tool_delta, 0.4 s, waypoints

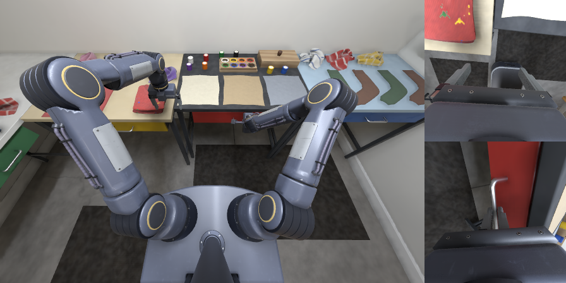R 201 712 557, 1 77 64, 0 -64 77, 11. L -218 524 508, 0 100 0, 100 0 0, 110. Base. Head 0 60. Camera 1427, 0 86 50, 100 0 0

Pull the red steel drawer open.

R501376396519500501489 L500500500 B500500500
